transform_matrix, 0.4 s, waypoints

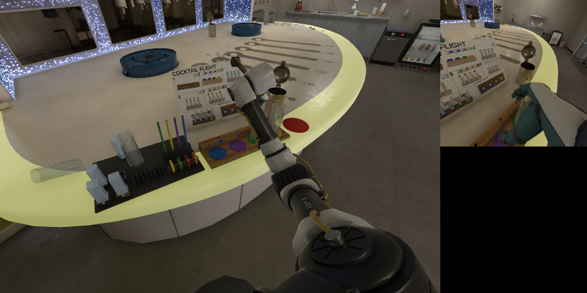R 556 -528 216, 44 13 -89, 29 -96 1, 77, tips 15 1 125, 24 92 126, 6 93 126, -10 41 65, -21 39 59. Base. Head -35 41. Camera 65 -55 595, 60 -43 -67, -58 -81 0
matrix: 0.850 0.292 0.438 0.556 0.262 -0.956 0.129 -0.528 0.457 0.005 -0.889 0.216; gripper: 0.077; thumb: 0.015 0.001 0.125; index: 0.024 0.092 0.126; middle: 0.006 0.093 0.126; ring: -0.010 0.041 0.065; little: -0.021 0.039 0.059
base: 0.000 0.000 0.000
head: -0.619 0.722

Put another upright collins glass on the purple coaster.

matrix: 0.711 0.624 0.324 0.610 0.583 -0.781 0.224 -0.385 0.393 0.029 -0.919 0.225; ring: -0.010 0.041 0.066
head: -0.617 0.722
